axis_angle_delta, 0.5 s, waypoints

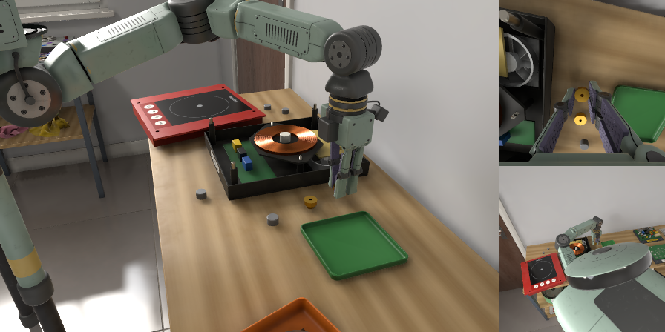R 580 -463 37, 0 0 -100, -35 -94 0, 22. Base. Camera 15 -794 441, 61 62 -50, 70 -72 -3

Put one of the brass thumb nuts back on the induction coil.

position: 1.1 8.6 5.0; rotation: 0.00 0.00 1.00 49.4; gripper: 1.3
base: 0.0 0.0 0.0
